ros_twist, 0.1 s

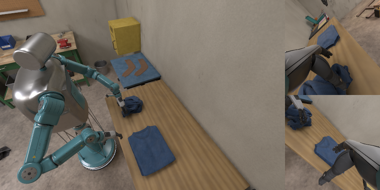R 250 -370 1028, 0 0 -100, 100 0 0, 96, tips 15 -12 123, 21 106 124, 4 106 125. L 411 -55 906, 0 0 -100, -23 97 0, 96, tips 15 12 123, 21 -106 124, 4 -106 125. Base. Camera 299 -811 1924, 26 61 -75, 91 -41 -2

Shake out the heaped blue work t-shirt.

right_twist: {linear: {x: 0.000, y: 0.000, z: 0.000}, angular: {x: 0.00, y: 0.00, z: 0.00}}
right_gripper: {position: 0.096}
right_thumb: {thumb_x: 0.000, thumb_y: 0.000, thumb_z: 0.000}
right_index: {index_x: 0.000, index_y: 0.000, index_z: 0.000}
right_middle: {middle_x: 0.000, middle_y: 0.000, middle_z: 0.000}
left_twist: {linear: {x: 0.004, y: 0.005, z: -0.151}, angular: {x: -0.02, y: 0.03, z: -0.09}}
left_gripper: {position: 0.096}
left_thumb: {thumb_x: 0.000, thumb_y: 0.000, thumb_z: 0.000}
left_index: {index_x: 0.000, index_y: 0.000, index_z: 0.000}
left_middle: {middle_x: 0.000, middle_y: 0.000, middle_z: 0.000}
cmd_vel: {linear: {x: 0.000, y: 0.000}, angular: {z: 0.00}}
